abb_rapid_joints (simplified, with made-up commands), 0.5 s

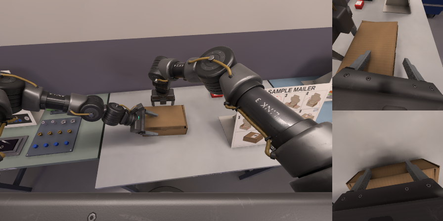R joints 86 -14 -126 48 -58 14 -23, 605 18 62, 9 1 -100, 6 -100 0, 95. L joints 79 36 -122 109 -5 -6 -124, 463 55 94, 14 -76 -63, -99 -5 -15, 91. Torso joints 852. Base. Head 0 54. Camera 122 0 688, 58 0 -81, 0 -100 0
T_ROB_R: MoveAbsJ [85.7,-14.4,-125.9,48.4,-57.6,14.2,-23.4], v10, fine, tool0;
T_ROB_R: g_MoveTo 95.1;
T_ROB_L: MoveAbsJ [78.6,35.8,-122.3,109.5,-5.2,-5.8,-123.7], v10, fine, tool0;
T_ROB_L: g_MoveTo 90.8;
Set_torso [852.3];
Set_base [0.0,0.0,0.0];
Set_head [0.0,54.5];

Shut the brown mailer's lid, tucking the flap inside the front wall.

T_ROB_R: MoveAbsJ [85.7,-14.4,-126.0,48.2,-57.6,14.3,-23.5], v10, fine, tool0;
T_ROB_L: MoveAbsJ [78.8,34.3,-121.7,105.1,-8.8,2.3,-116.6], v40, fine, tool0;
T_ROB_L: g_MoveTo 90.5;
Set_base [0.1,0.0,0.0];
